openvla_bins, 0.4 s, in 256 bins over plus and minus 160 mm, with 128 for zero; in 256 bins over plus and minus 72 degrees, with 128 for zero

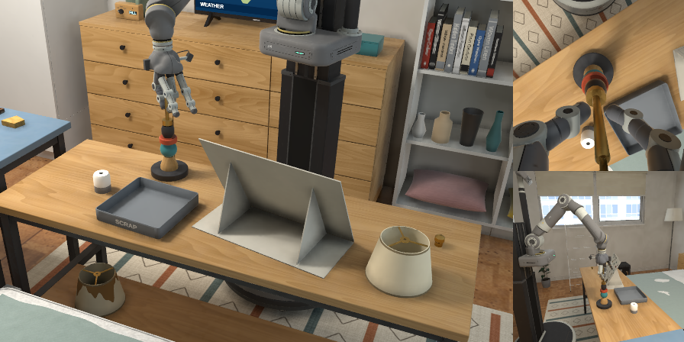R -282 -210 1849, 0 91 42, 56 34 -75, 19, tips 0 -22 175, 30 122 160, 0 20 178, -30 124 157. Base. Camera 940, 3 -88 -47

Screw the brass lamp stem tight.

128 128 128 130 69 96 19 128 131 128 128 127 129 128 124 128 128 128 128 128 128 128
